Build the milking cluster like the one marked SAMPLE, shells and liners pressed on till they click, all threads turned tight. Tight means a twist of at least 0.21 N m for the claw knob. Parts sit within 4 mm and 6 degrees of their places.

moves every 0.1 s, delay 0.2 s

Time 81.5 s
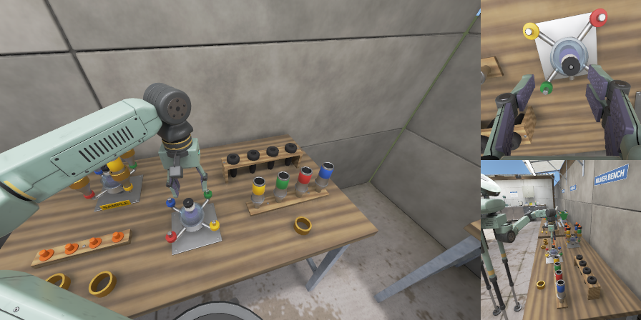C541 R469603338500600500401500489066e415558267 E483540

R548502516500497500500
R551503517500497500500
R551502517500497500500
R551502517500497499500
R553502518501497499500
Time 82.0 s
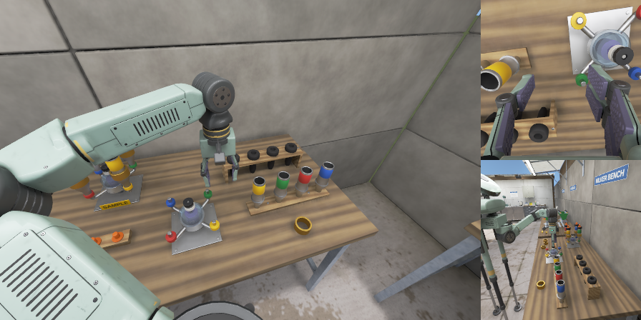C541 R492602346500600500401500484066e425553287 E483540

R552503518501497499500e534500539
R552503518500497499500e536502538
R551503518500497499500e539501535
R553503517501497500500
R552504517501497500500
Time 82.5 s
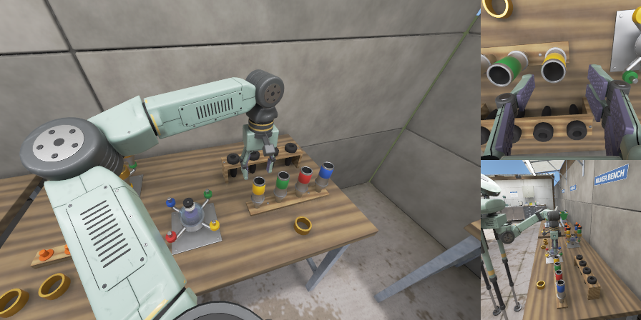C541 R519603355500600499402500479066e443552308 E483540

R552505518
R550506518501498499500
R549507517501497499500
R542508514
R533509512500498500500
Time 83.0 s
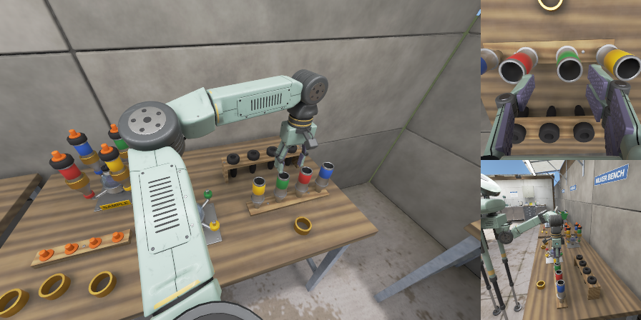C541 R547606364500600499403500474066e467552323 E483540

R522509508
R512508505501499499500
R504505502
R501502501
hold
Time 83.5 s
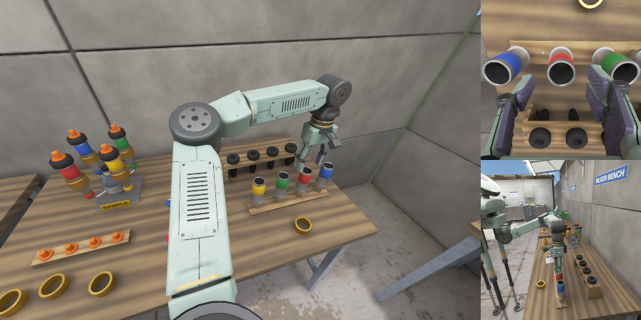C541 R563610369500600499404500471066e482555329 E483540

hold
R499504498
R498508496
R498514497500500501500
R499520499
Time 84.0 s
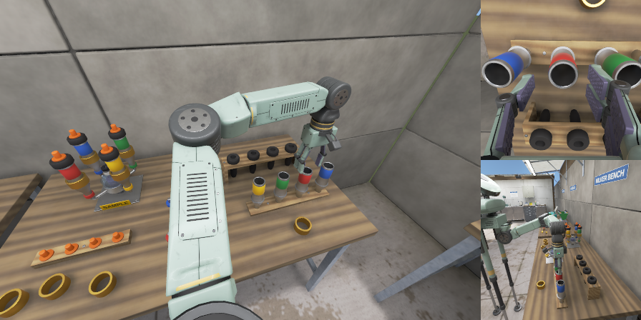C541 R563612369501600500404501471066e482556329 E483540

R500527500
R500532500
R500531500
R500529500
R500523500
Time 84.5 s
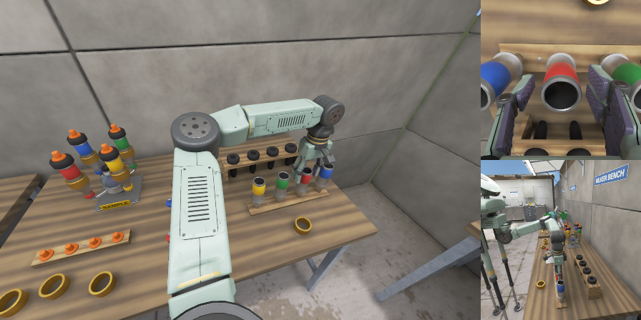C541 R563625368500600500404500471066e481561330 E483540

R500517500
R500511500
R500507500
hold
hold
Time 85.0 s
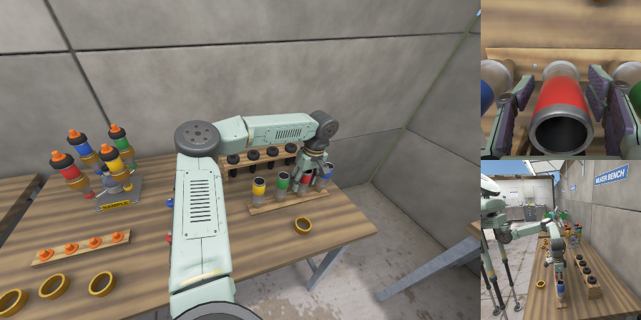C541 R563634368500600500404500471066e480566332 E483540

hold
R500500500500500500465
hold
hold
hold
hold
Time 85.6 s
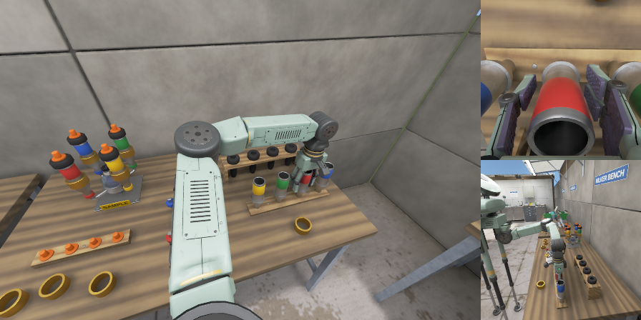C541 R563635368500600500404500471058e480567332 E483540

hold
hold
hold
hold
hold
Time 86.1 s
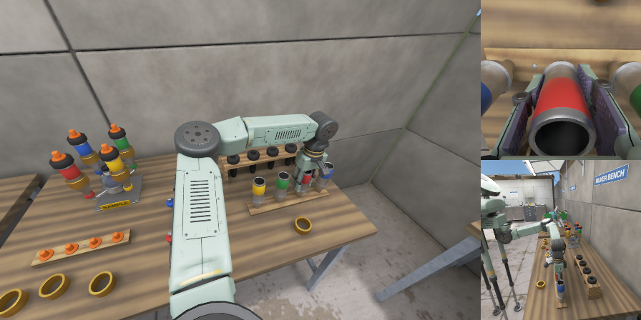C541 R563635368500600500404500471041e480567332 E483540

R500496500
R500489500
R500477500
R500465500
R497454499
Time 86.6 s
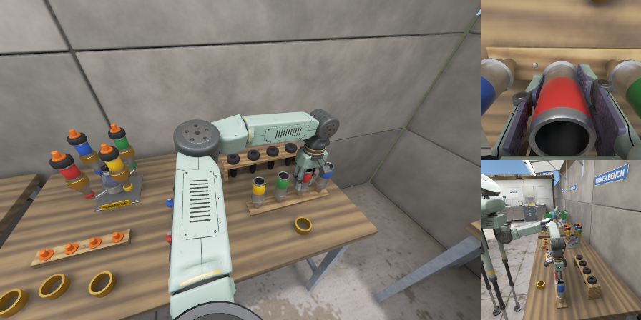C541 R562632368500600500404500471040e480566331 E483540

R492447496
R485446493
R479451490
R471456486e474488487
R463464482e467494486
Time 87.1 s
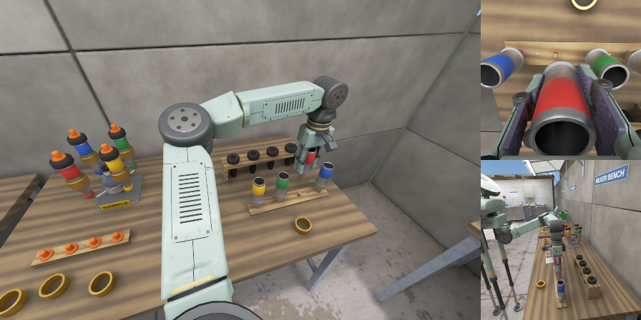C541 R558607366500600500404500471040e478555327 E483540

R455471479
R452480477
R450487476
R449493475
R448498475
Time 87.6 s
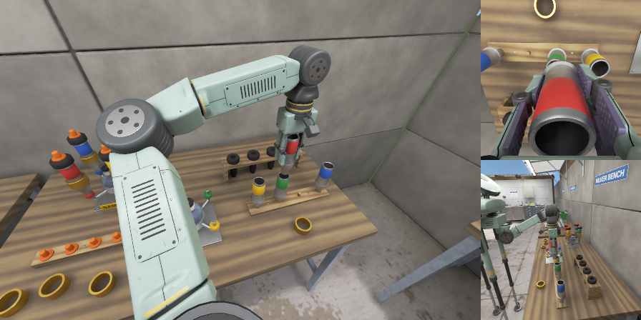C541 R537591356500600501404500471040e460549318 E483540

R448501475
R449504476e459504461
R448507476e460504456
R449508475e463510457
R449509475e465517457
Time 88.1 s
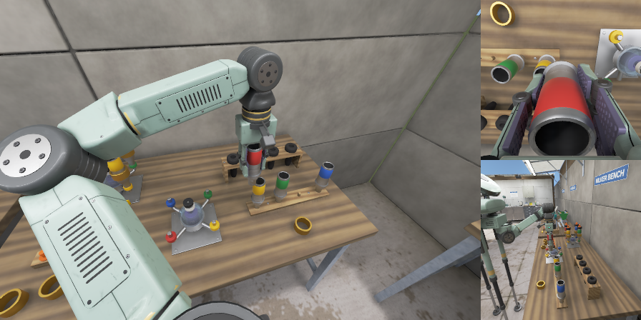C541 R510591343500600501404500471040e436551301 E483540

R448510475e468516453
R449510476e472513449
R450511476e478505444
R450512476e482503440
R451513476e488501440
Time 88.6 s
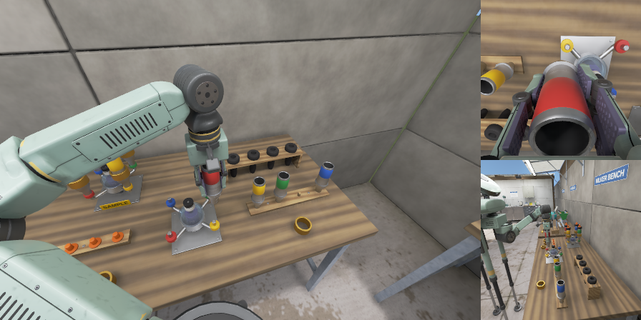C541 R483596330500600501404501471040e418558276 E483540

R452515477e492503442
R457516479e494510451
R465517484e496512462
R477516489e500503473
R488513494e503494483
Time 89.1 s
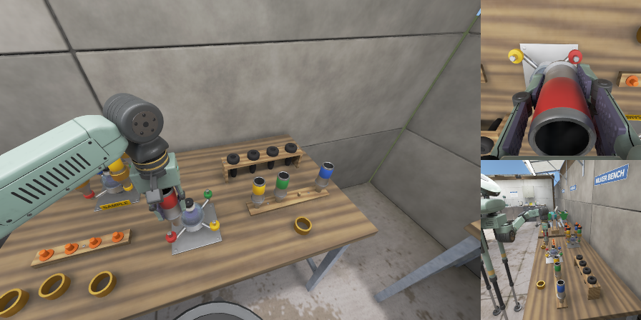C541 R458604319501600500404501471040e411561245 E483540

R495507497e503494492
R498503499e501498497
Re500499499
hold
hold
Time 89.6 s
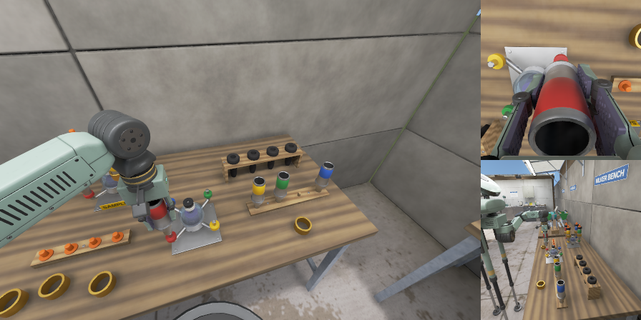C541 R453609316500600500404500471040e412561237 E483540

R500503501
R500507502
R500509502
R500509501
R500510500
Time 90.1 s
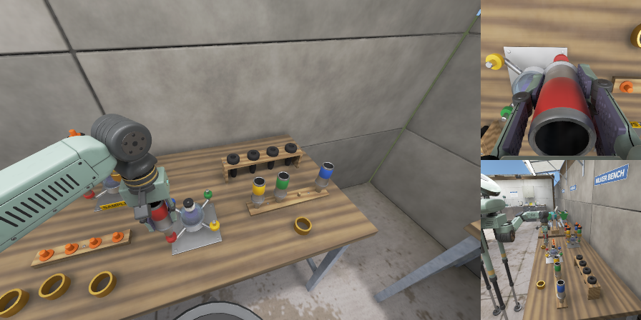C541 R453611317500600500404500471040e412562237 E483540

R500512500
R500511500
R500509500
R500511500
R500514500
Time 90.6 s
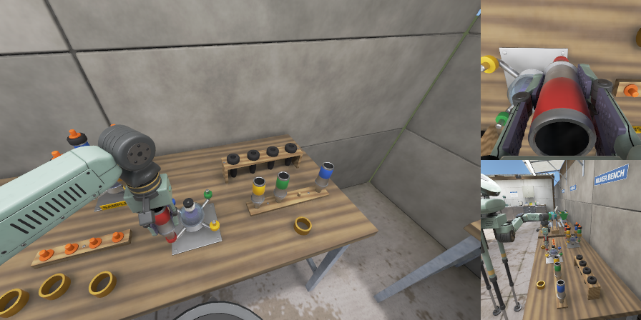C541 R453616317500600500404500471040e411565238 E483540

R500516500
R500517500
hold
hold
R500512500
R500507500
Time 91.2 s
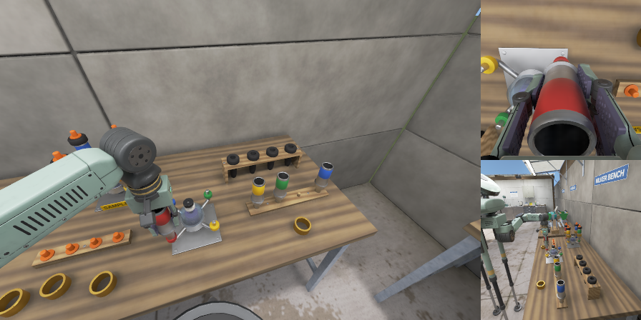C541 R453617317500600501404500471040e410566238 E483540

R500502500
R500498500
hold
hold
R500498500500500500526
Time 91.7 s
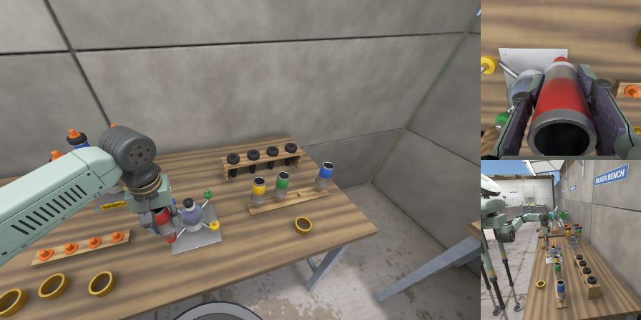C541 R453617316500600500404500471040e411565237 E483540

hold
hold
hold
hold
hold
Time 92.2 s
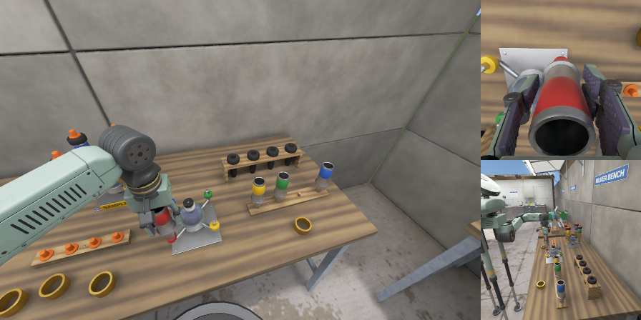C541 R453616317500600500404500471059e411565237 E483540

R500499500
R500492500
R501482500
R501470500
R501460501e506480502
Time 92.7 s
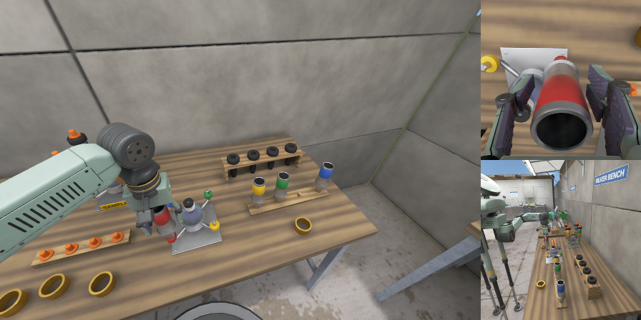C541 R453614317500600500404500471066e411564237 E483540

R503452502e508475505
R507448503e509473508
R511447505e511471513
R515451506e512472515
R519463509e509480521
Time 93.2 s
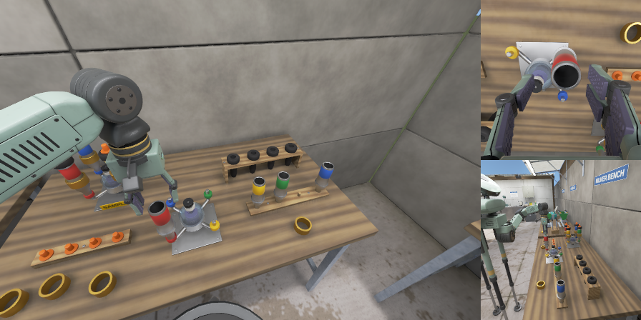C541 R455590318500600500404500471066e414553239 E483540

R524476511e503493530
R531492514e503496534
R537503517e507492532
R544509520e511489536
R547511521e510499546
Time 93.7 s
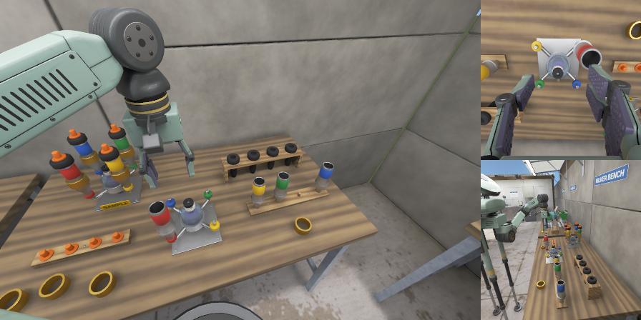C541 R468577323500600500404500471066e418545252 E483540

R550513523e512503552
R549513523e514509554
R550513522e519505551
R550513522e523507551
R550513523e526509550
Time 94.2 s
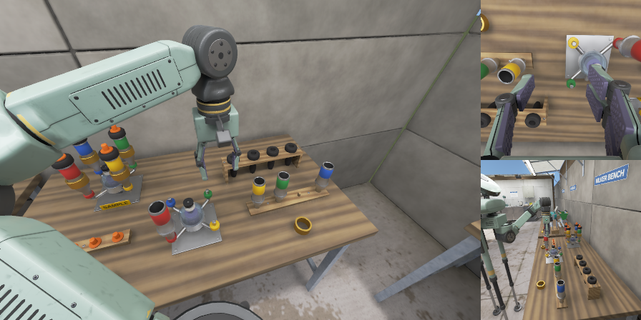C541 R494582335499600499404499471066e425543277 E483540

R549512523
R549512523
R550512522e535512543
R549513522e536516542
R549514523
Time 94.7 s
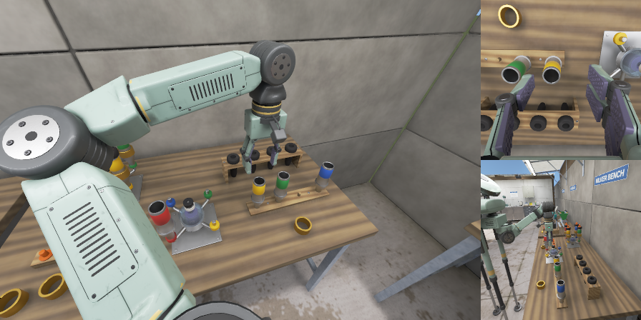C541 R520589346499600499404499471066e441545302 E483540

R549513523
R550514523501501499500
R549514523
R548514523
R549515523
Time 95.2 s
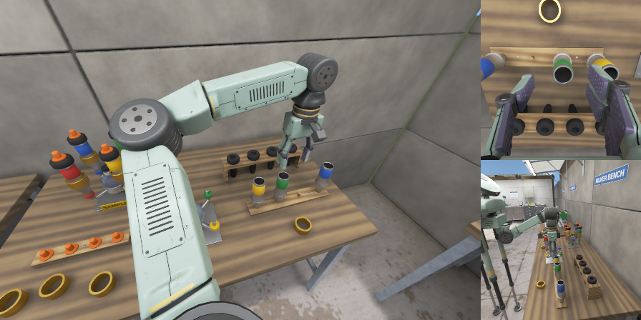C541 R546596358499600499404499472066e463550320 E483540

R550516523
R548516523
R546516522
R537516518
R529515514
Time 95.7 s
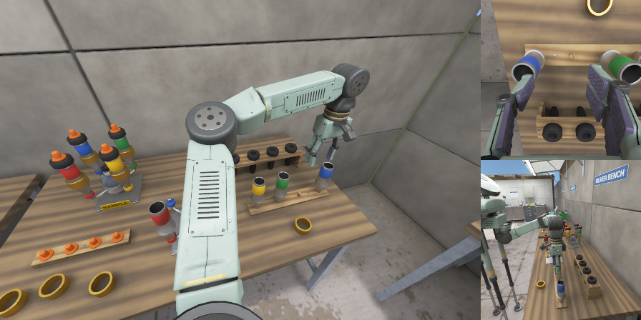C541 R573604369499600499404499472066e490555330 E483540

R518512510
R510510506
R503505504
hold
hold
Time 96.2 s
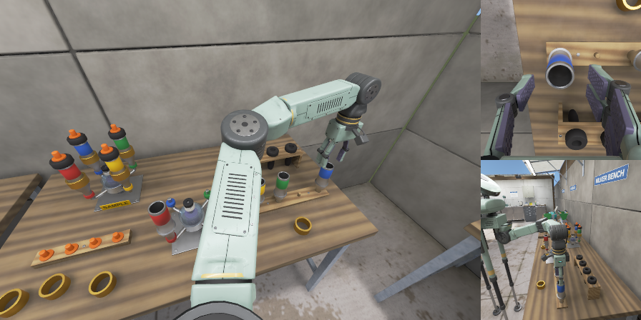C541 R584610375500600500404500472066e506560331 E483540

R500500500
R500501500
R500505500
R500510500
R500519500
R500526500
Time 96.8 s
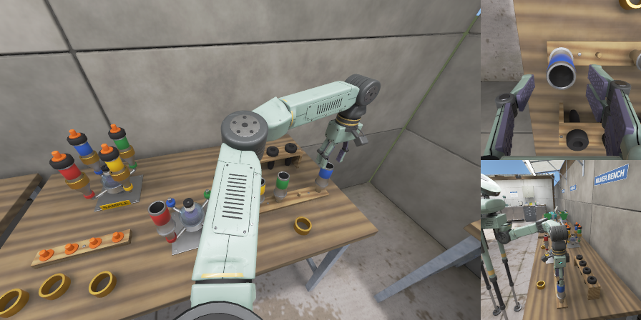C541 R584612375500600500404500472066e506561332 E483540

R500531500
R499531500
R499528500
R500525500
R501519500
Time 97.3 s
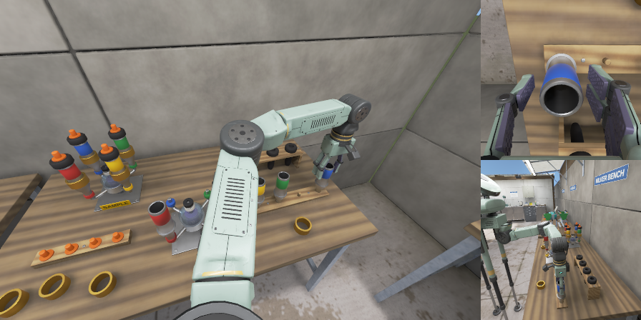C541 R584626375500600500404500472066e504567333 E483540

R500515500
R500510500
R500506500
hold
hold
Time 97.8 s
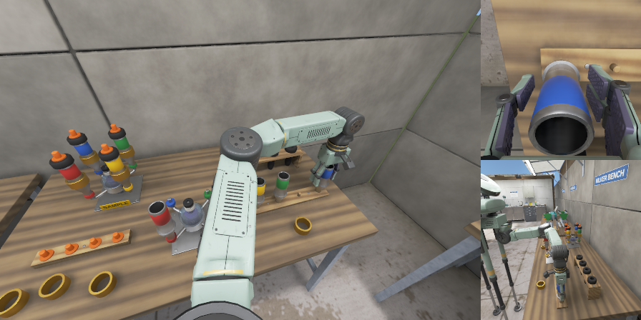C541 R584635375500600500404500472066e503572334 E483540

hold
R500500500500499500465
hold
R500500500500500500500
hold
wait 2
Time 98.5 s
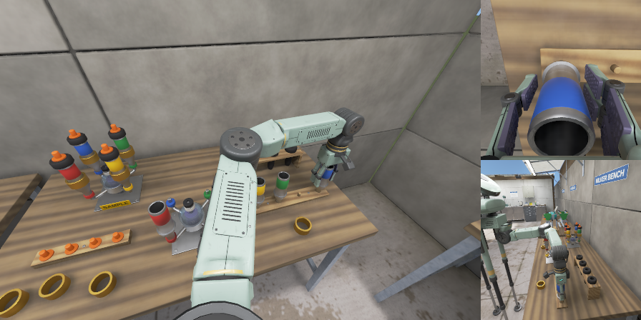C541 R584635375500600500404500471055e503572334 E483540

hold
hold
hold
hold
R500496500
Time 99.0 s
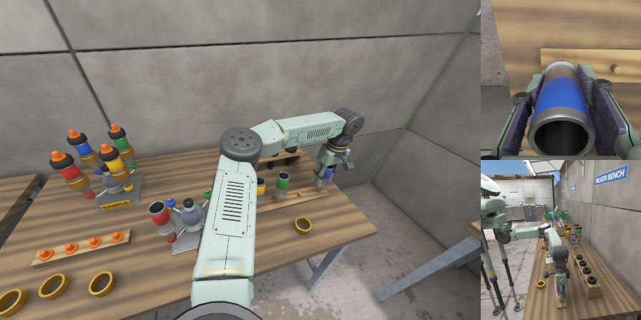C541 R584635375500600500404500471040e503572334 E483540

R500489500
R500481500
R499476500
R493477503
R482480508
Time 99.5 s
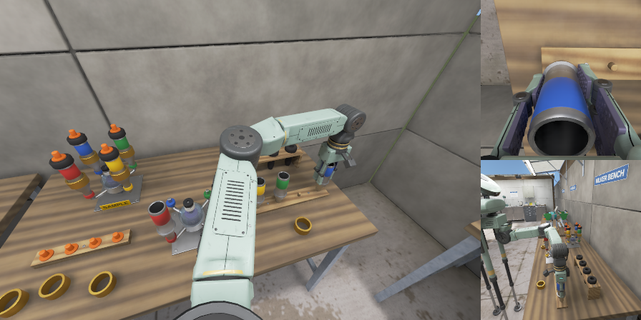C541 R584632375500600500404500471040e503570334 E483540

R468484512
R456486515
R448486514
R445487510
R445489505
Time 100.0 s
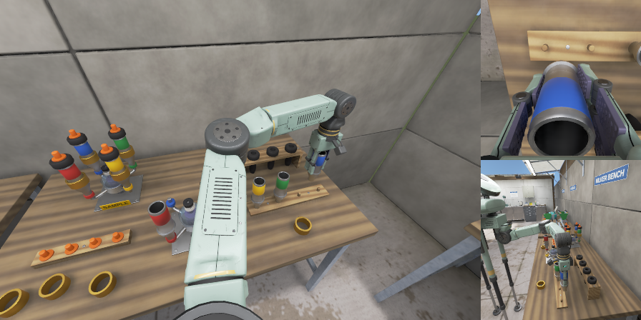C541 R572621379500600500404500471040e494565333 E483540

R443490502
R443489498
R444490494
R443490490e455491478
R446491486e457491475
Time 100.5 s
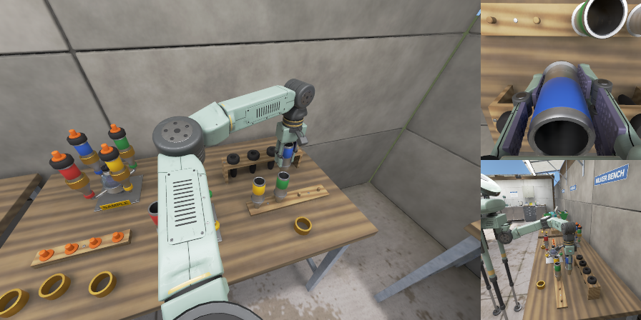C541 R543616382501600500404501471040e470562328 E483540

R445491483
R447491481
R446491480
R449492479
R448493477
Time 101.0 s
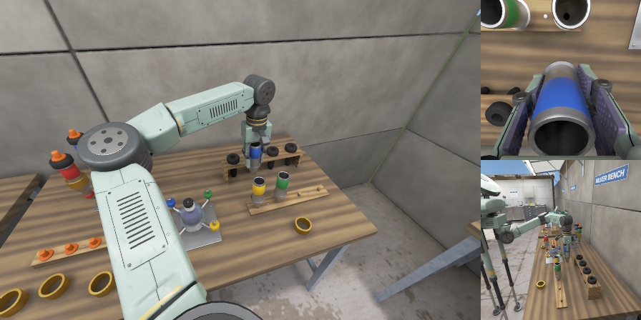C541 R513611374500600501404500471040e446558314 E483540

R449493477
R448493476
R448493476
R449494477
R447495478
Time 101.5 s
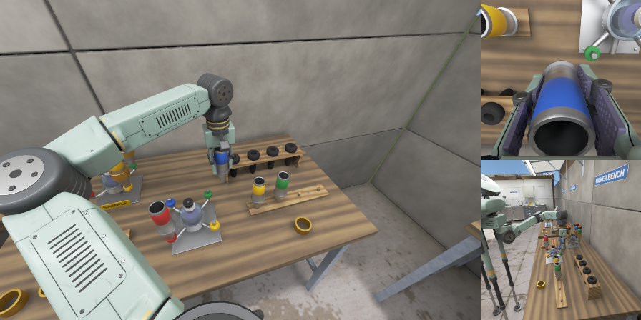C541 R485607362500600500404500471040e427558294 E483540

R447497479
R448499481
R451501484
R458505488e491505473
R470508492
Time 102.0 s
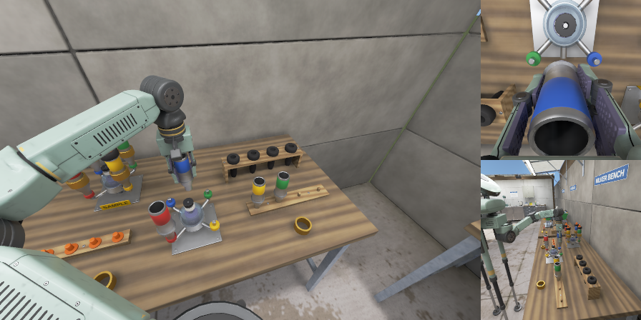C541 R458605351501600500404501471040e416562273 E483540

R483509496
R493506499
hold
hold
hold
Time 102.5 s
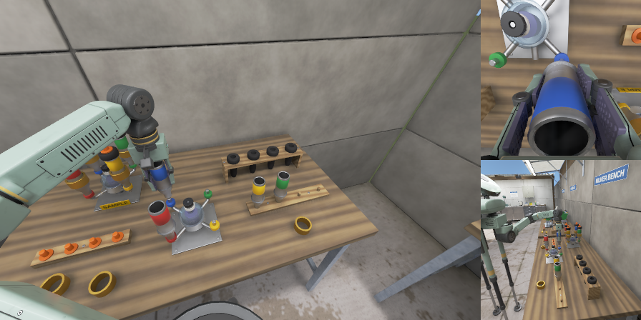C541 R444608347500600500404500471040e413564264 E483540

R501504500
R501508500
R501509500
R500509499
R500510499
R500511500
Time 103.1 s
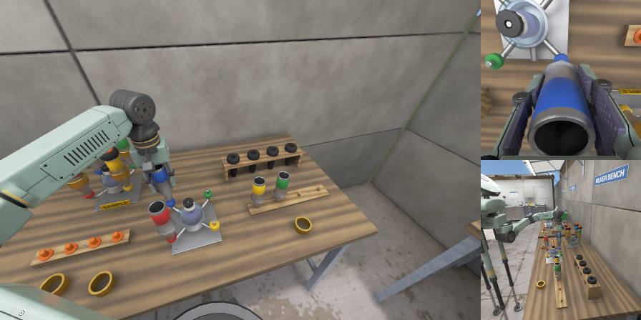C541 R444611347500600500404500471040e412566264 E483540

R500511501
R500510500
R501510500
R500514500
R500517500
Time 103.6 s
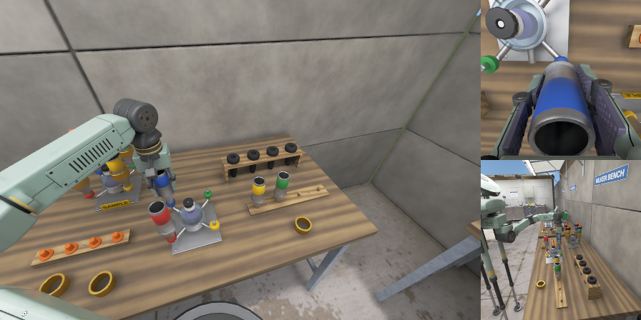C541 R444616348500600500404500471040e412568264 E483540

R500517500
hold
R500516500
R500511500
R500506500
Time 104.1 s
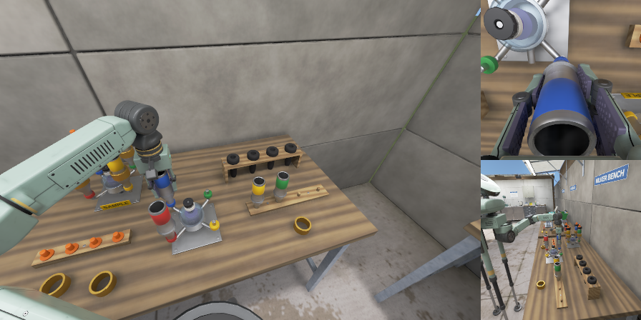C541 R444617348500600501404500471040e411569265 E483540

R500502500
R500498500
R500497500500500500500
hold
hold
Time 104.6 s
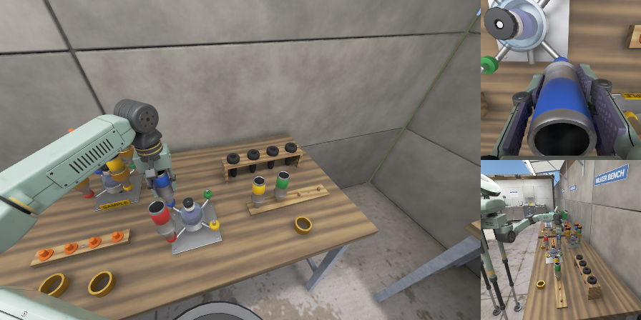C541 R444616347500600500404500471040e412568264 E483540

R500499500
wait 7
R500500500500500500526
hold
hold
hold
hold
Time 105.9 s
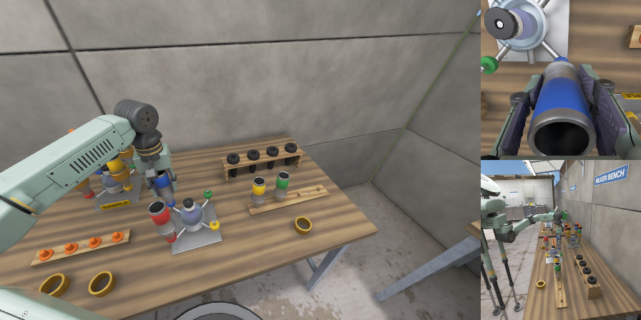C541 R444616347500600500404500471048e412568264 E483540

hold
R500498500
R500491500
R501481500
R501469500
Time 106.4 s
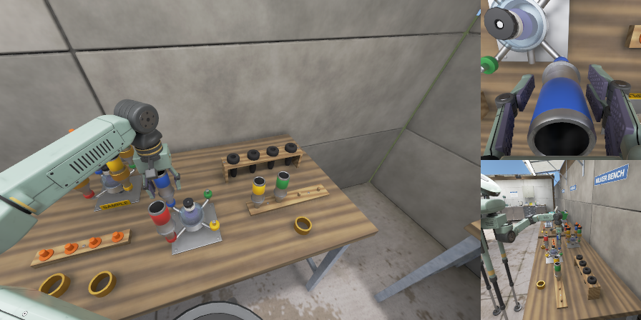C541 R444616347500600500404500471066e412568264 E483540

R501459500
R503452500
R505450501
R508455501
R511464501
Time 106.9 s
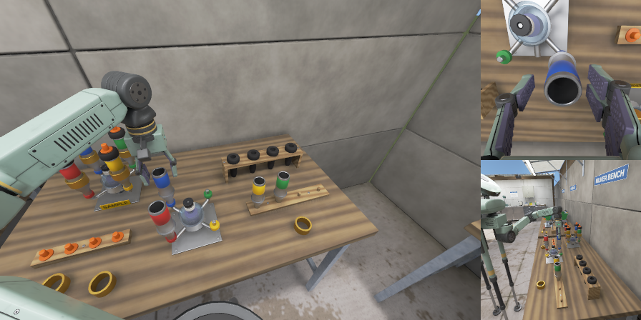C541 R445599347500600500404500471066e414560265 E483540

R515477502
R519489503
R528502504
R536510505
R544515505e508496517
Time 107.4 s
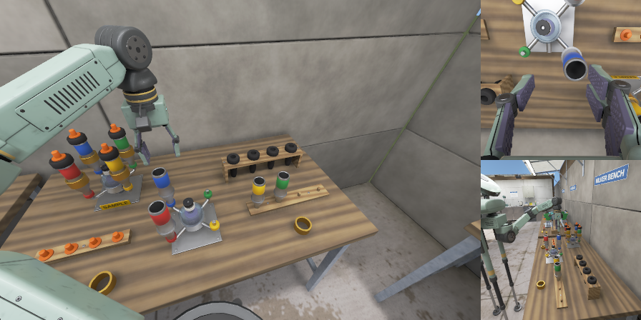C541 R452582348500600500404500471066e419551270 E483540

R548517506
R550518506
R551517506
R550517506
R551518506
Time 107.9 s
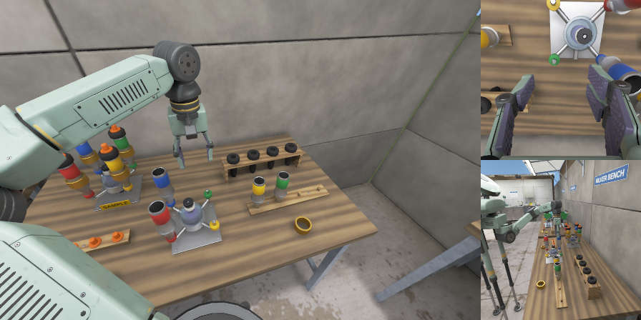C541 R475590351499600500404499471066e423549280 E483540

R551519506
R549519506e518513535
R547520506e519516535
R545521506
R538520505
